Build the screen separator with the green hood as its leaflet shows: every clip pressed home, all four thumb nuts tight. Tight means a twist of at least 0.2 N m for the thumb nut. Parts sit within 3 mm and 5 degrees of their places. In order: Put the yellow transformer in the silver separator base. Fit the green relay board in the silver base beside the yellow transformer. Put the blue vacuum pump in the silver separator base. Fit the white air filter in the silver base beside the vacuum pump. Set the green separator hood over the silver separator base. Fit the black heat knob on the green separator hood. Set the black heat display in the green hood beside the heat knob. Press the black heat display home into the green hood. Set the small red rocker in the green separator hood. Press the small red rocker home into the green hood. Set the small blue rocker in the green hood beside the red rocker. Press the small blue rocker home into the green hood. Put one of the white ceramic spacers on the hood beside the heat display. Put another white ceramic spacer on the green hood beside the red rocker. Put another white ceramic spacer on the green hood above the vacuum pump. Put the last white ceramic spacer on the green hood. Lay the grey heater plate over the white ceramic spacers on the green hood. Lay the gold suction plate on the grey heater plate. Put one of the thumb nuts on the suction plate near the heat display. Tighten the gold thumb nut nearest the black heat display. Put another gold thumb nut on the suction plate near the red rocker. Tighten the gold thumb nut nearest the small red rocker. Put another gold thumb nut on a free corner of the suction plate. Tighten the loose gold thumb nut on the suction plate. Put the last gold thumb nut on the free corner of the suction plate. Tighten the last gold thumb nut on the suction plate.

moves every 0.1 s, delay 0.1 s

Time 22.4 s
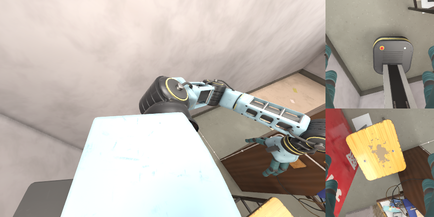C554 R623614190500600499493501600111t519434631i519566631m481566631r481434631e564586150 L604624278500600500508500400112t519566631i519434631m481434631r481566631e549582329 E586554

B496522561
B497521556
B497518551
B497516545
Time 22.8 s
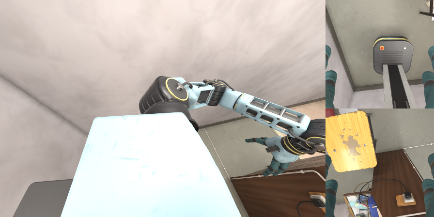C554 R623614190500600499493501600111t519434631i519566631m481566631r481434631e565586152 L604624278500600500508500400112t519566631i519434631m481434631r481566631e548582331 E586554

B498514538
B499512532
B499509525
B499506518
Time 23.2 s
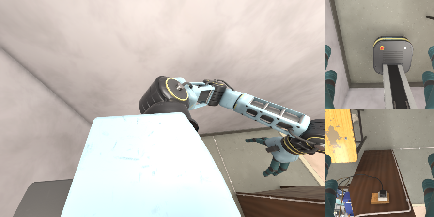C555 R624614190500600499493501600111t519434631i519566631m481566631r481434631e565586151 L604624278500600500508500400112t519566631i519434631m481434631r481566631e549582330 E586554

B499504511
hold
hold
hold
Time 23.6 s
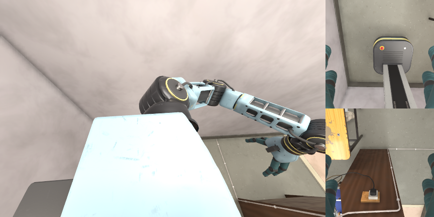C555 R624614190500600499493501600111t519434631i519566631m481566631r481434631e564586150 L604624278500600500508500400112t519566631i519434631m481434631r481566631e550582329 E586554

hold
hold
hold
R499498502 L500499500
